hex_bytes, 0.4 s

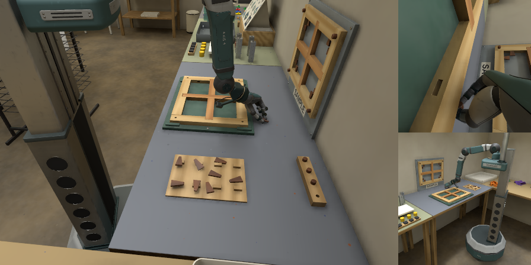R 265 553 802, 54 73 -41, 60 0 80, 3, tips 15 34 123, 16 59 124, 6 44 68. Base. Camera 1366, 1 62 79, 100 -1 0

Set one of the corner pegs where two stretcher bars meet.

79780378B800800800FFF7F77E580A7F782180D8018017DE800800800
